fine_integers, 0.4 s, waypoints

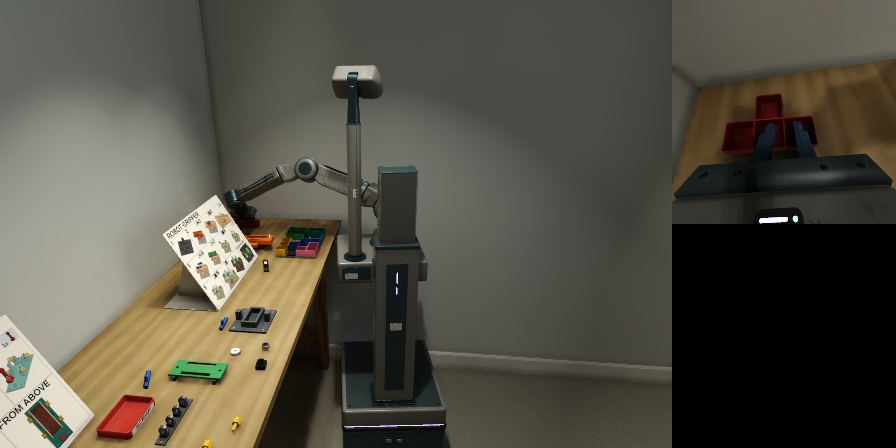R 336 639 32, 70 -13 -71, -20 -98 -1, 26. Base. Camera -1685 216 771, 93 0 -35, -1 -100 -2
33606,63868,3200,28272,-2973,11781,2603,0,0,0

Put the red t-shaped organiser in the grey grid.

33608,63897,3172,28275,-2969,11782,3,9,1,-1
